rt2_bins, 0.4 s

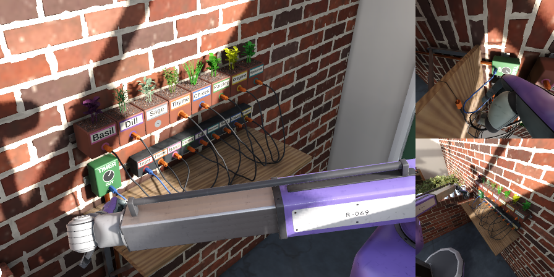R 692 349 90, -20 -78 -59, 97 -24 -1, 6, tips 15 30 122, 16 66 122, 6 36 87, -9 32 78, -18 32 70. Base. Camera -27 817 878, 58 -62 -53, -73 -68 0

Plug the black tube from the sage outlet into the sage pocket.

0 130 122 102 124 134 131 237 128 128 128 128 128 128 128 128 128 128 128 128 128 128 128 128 128 128
